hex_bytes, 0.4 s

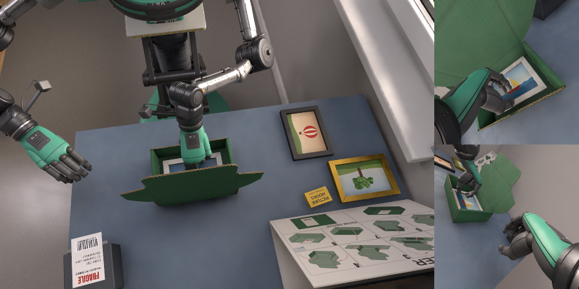R -348 654 227, 27 94 -20, 76 -34 -56, 29, tips 15 25 124, 21 69 125, 4 69 125, -12 70 121, -28 72 109. L -77 734 279, -3 99 14, -16 -15 98, 21, tips 15 -29 125, 24 -65 126, 7 -65 125, -10 -40 65, -22 -39 59. Base. Camera 1626, 0 92 40, 100 0 0

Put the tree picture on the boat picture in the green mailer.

800800800800800800B258008008008008008008008008008008008008008008008007CD5EBAEE7F97EEC7980080080080080080080080080080080280E800800800800800800
